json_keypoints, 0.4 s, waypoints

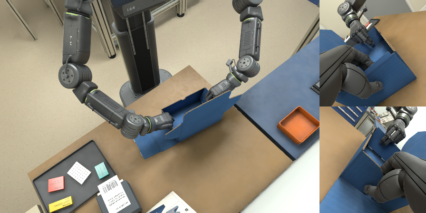R 521 -119 33, 2 27 -96, 2 96 27, 0, tips 14 33 103, 15 43 105, 6 43 104, -9 36 47, -18 35 42. L 520 91 54, 2 -27 -96, -5 96 -27, 12, tips 13 -27 104, 20 -52 105, 6 -52 105, -9 -38 48, -18 -35 43. Base. Camera 893 -281 938, -45 17 -88, 45 89 -6
{"right": {"points": [518.7, -151.1, 148.1, 520.7, -128.6, 29.8, 521.1, -109.3, 35.2], "thumb": [13.7, 32.7, 103.1], "index": [14.5, 42.5, 105.2], "middle": [5.5, 42.7, 104.4], "ring": [-8.6, 35.8, 47.0], "little": [-18.3, 35.2, 42.0]}, "left": {"points": [517.3, 123.8, 169.3, 519.5, 106.5, 49.5, 521.0, 76.0, 58.2], "thumb": [12.6, -27.5, 103.8], "index": [20.2, -51.7, 104.7], "middle": [6.0, -52.0, 104.6], "ring": [-9.0, -37.6, 47.9], "little": [-18.4, -35.4, 42.9]}, "base": [0.0, 0.0, 0.000]}

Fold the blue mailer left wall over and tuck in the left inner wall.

{"right": {"points": [520.3, -150.1, 140.7, 520.5, -127.8, 22.3, 521.0, -108.6, 27.7], "thumb": [15.5, 49.4, 96.0], "index": [16.2, 30.3, 99.9], "middle": [4.5, 35.0, 99.8], "ring": [-8.6, 35.8, 47.1], "little": [-18.0, 35.3, 42.2]}, "left": {"points": [516.8, 156.5, 156.1, 519.5, 106.7, 45.5, 521.1, 76.0, 65.4], "thumb": [12.5, -25.5, 104.1], "index": [20.4, -55.1, 104.2], "middle": [6.1, -55.5, 104.4], "ring": [-8.9, -38.4, 47.9], "little": [-18.0, -35.5, 42.9]}, "base": [0.1, 0.1, 0.000]}
